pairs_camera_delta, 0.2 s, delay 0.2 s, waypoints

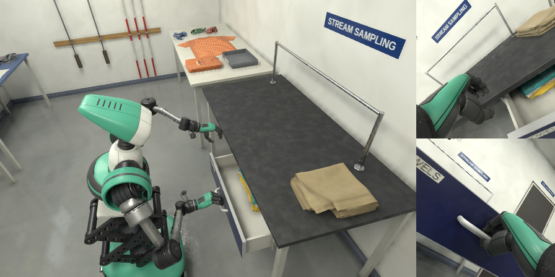R 68 341 1405, 84 30 46, 50 -75 -42, 0, tips 16 40 123, 22 48 122, 5 48 121, -12 52 119, -27 56 109. L 47 3 1512, 43 65 63, -87 48 10, 36, tips 15 -21 124, 21 -72 125, 4 -73 125, -13 -73 121, -28 -74 109. Base. Camera 1830, -7 -78 -62

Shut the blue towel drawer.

R: position x=+1 y=-2 z=-2 rotation rx=+0.4 ry=-0.6 rz=+0.3 thumb thumb_x=+5 thumb_y=+34 thumb_z=-18 index index_x=-3 index_y=-11 index_z=-6 middle middle_x=+0 middle_y=+0 middle_z=+0 ring ring_x=+0 ring_y=-1 ring_z=-1 little little_x=+0 little_y=-5 little_z=-2 | L: position x=-1 y=-1 z=-1 rotation rx=-0.1 ry=+0.1 rz=+0.1 grip=-1 thumb thumb_x=+0 thumb_y=+0 thumb_z=+0 index index_x=+0 index_y=-1 index_z=+0 middle middle_x=+0 middle_y=-1 middle_z=+0 ring ring_x=+0 ring_y=+0 ring_z=+0 little little_x=+0 little_y=+1 little_z=+0 | base forward=+1 left=+0 turn_left=+0.0
